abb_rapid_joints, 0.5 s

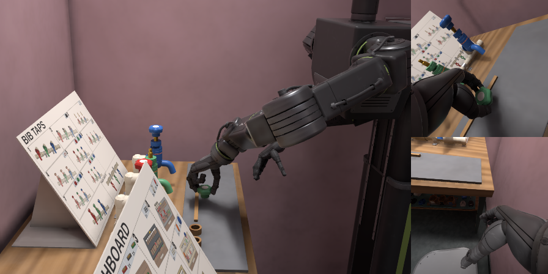R joints -54 2 10 136 24 -55 30, 207 -198 -25, -3 54 -84, 84 -44 -31, 81, tips 13 -10 103, 18 89 104, 3 90 105, -11 90 102, -24 88 86. L joints 77 35 -113 113 27 -51 76, 454 43 49, 0 0 -100, -86 51 0, 35, tips 13 -14 104, 20 -62 105, 5 -61 105, -9 -34 51, -18 -34 47. Torso joints 759. Camera 573 1100 570, -11 -94 -33, -99 10 3
T_ROB_R: MoveAbsJ [-53.9,2.3,9.9,135.7,24.1,-54.9,30.3], vmax, fine, tool0;
T_ROB_R: g_MoveTo 80.6;
T_ROB_R: Set_thumb [12.6,-10.4,103.3];
T_ROB_R: Set_index [17.7,89.0,104.3];
T_ROB_R: Set_middle [3.3,89.6,105.3];
T_ROB_R: Set_ring [-10.5,89.9,102.2];
T_ROB_R: Set_little [-23.7,87.8,85.8];
T_ROB_L: MoveAbsJ [77.4,34.8,-113.4,113.4,27.2,-51.1,76.2], vmax, fine, tool0;
T_ROB_L: g_MoveTo 35.0;
T_ROB_L: Set_thumb [12.7,-13.8,104.5];
T_ROB_L: Set_index [19.9,-61.8,105.4];
T_ROB_L: Set_middle [5.0,-61.1,105.3];
T_ROB_L: Set_ring [-8.6,-34.1,51.5];
T_ROB_L: Set_little [-17.6,-33.8,46.6];
Set_torso [759.2];

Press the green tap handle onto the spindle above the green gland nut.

T_ROB_L: MoveAbsJ [79.1,35.1,-113.6,114.6,28.7,-51.6,76.2], vmax, fine, tool0;
T_ROB_L: g_MoveTo 19.6;
T_ROB_L: Set_thumb [14.8,-41.2,97.2];
T_ROB_L: Set_index [18.2,-47.0,101.5];
T_ROB_L: Set_middle [4.9,-47.3,101.0];
T_ROB_L: Set_ring [-8.6,-34.5,49.2];
T_ROB_L: Set_little [-17.9,-33.5,43.8];
